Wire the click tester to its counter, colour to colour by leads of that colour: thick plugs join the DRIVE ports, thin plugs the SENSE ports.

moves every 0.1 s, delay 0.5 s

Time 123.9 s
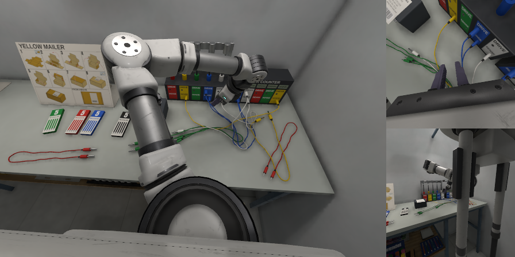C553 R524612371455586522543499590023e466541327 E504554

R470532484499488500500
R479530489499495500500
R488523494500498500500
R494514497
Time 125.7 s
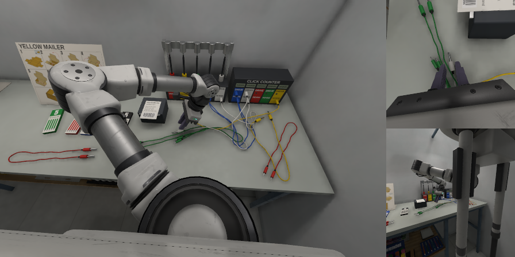C553 R487631355451587491482500598023e445547314 E504554

R507509496
R509503498
R510501500
R511501502
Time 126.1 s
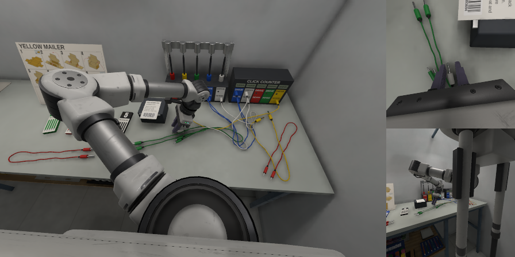C553 R482639355451587491482500598023e442551313 E504554

R511501502
R511500502
R510500501
hold
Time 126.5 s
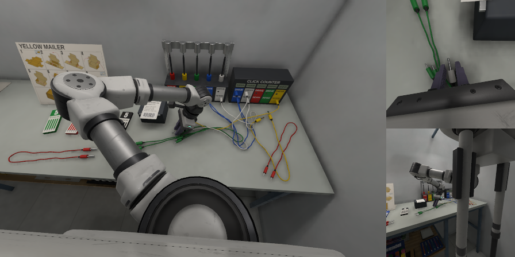C553 R485641354451586491482500598023e444553315 E504554

R502500500
R500500500500500500477
hold
hold
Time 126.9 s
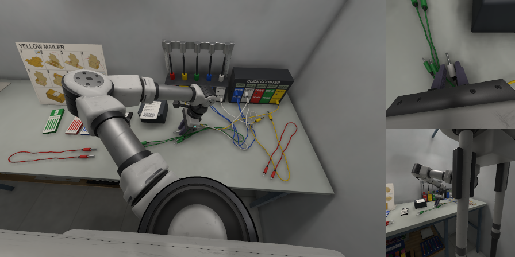C553 R490641355451586491482500598023e447554318 E504554

hold
hold
hold
hold
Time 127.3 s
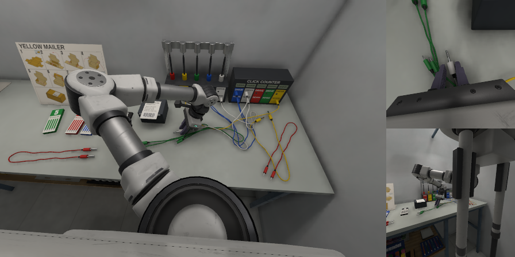C553 R490641355451586491482500598023e447554319 E504554

hold
R500489500
R500476500e497489494
R500463501
R500455502500502500500
R506452506500508500500
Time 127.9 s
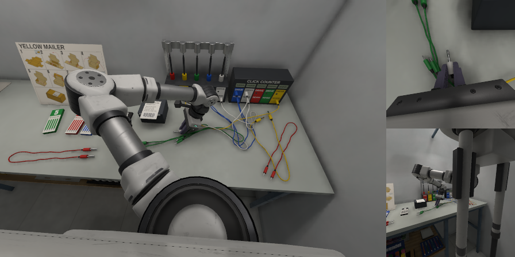C553 R490641355451586491482500598014e447554318 E504554

R513456512500516500500
R520472518500525501500
R525488522500531501500
R527496524500533500500
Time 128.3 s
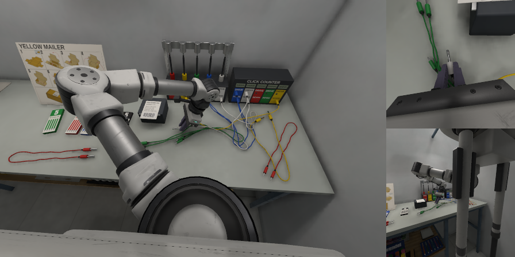C553 R490627355451587492483500599014e446546315 E504554

R528499523500533500500
R528500523501533500500e502513508
R529500523501533499500e498521508
R529500523501532499500e499516506
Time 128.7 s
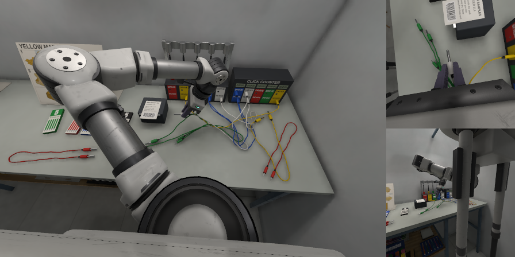C553 R497614361450587506512500599014e450539315 E504554

R530499522501533500500
R531499522500533500500
R530500521500533500500
R530501521501533499500
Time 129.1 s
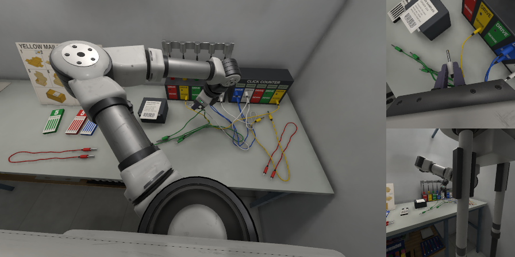C553 R511613372461587531563500578014e452543319 E504554

R530503520501532499500
R527512519500528500500
R521523517500522500500
R512524511500513499500
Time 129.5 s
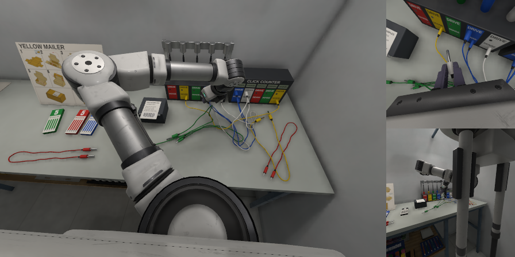C553 R524613382480587546592501539014e453546321 E504554

R504518505
R501510502501501500500
R500506501
R500503500
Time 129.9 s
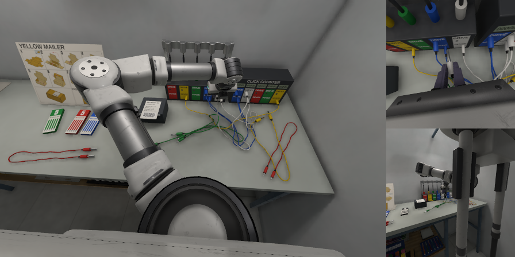C553 R535617389499587550600500501014e454552323 E504554

hold
R500500500
hold
hold
